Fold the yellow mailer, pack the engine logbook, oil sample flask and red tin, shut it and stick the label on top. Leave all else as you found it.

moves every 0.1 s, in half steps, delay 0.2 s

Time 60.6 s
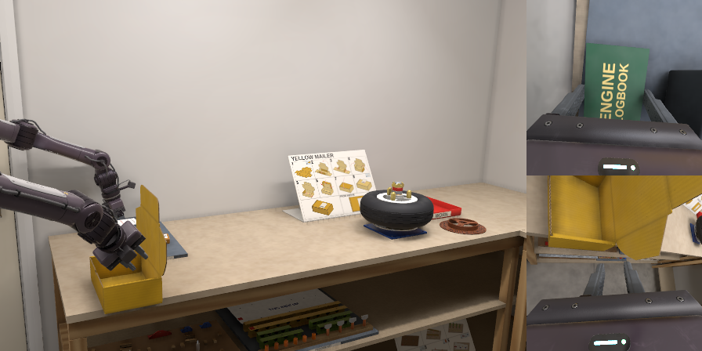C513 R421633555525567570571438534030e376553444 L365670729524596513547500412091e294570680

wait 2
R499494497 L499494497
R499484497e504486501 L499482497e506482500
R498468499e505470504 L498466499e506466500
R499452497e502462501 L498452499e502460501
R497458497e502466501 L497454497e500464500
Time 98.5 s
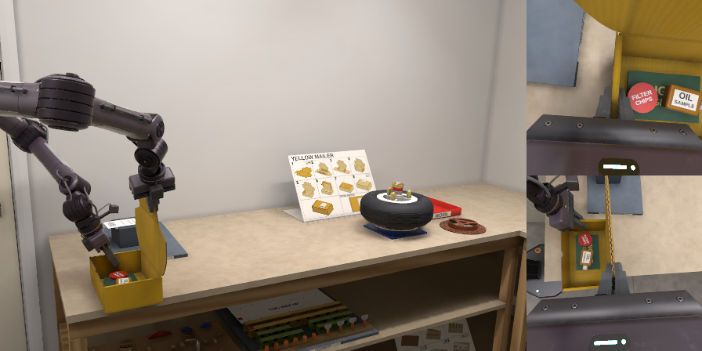C513 R424609590488584554589484544002e407527485 L387663624542588521544500410009e308569665

R500504500517500466500
R499504502516502465500e487512472
R501504503516502465500
R501506503516502465500
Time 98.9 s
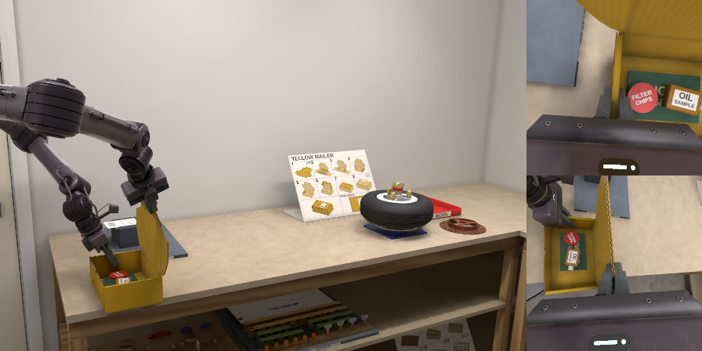C513 R424609590506578562582461541002e404530477 L387663624542588521544500410009e308569665

R501508503516502465500
R501508503515502467500
R501508503515502467500
R500510504515502467500
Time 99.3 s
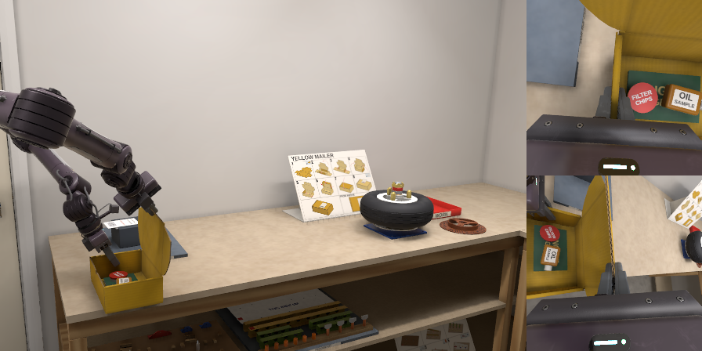C513 R424611590524566571570437534002e401533471 L387663624542588521544500410009e308569665

R502510505515502467500e500530511
R502510505515502467500
R505512504515502467500
R505512504515502467500
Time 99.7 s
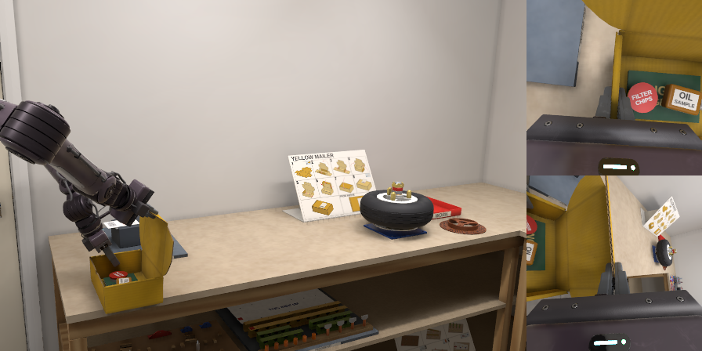C513 R425612590538549578552419526002e399539470 L387663624542588521544500410009e308569665

R502512505515502467500
R504512506515502467500
R504512506514502469500
R504514506514502469500e498550544
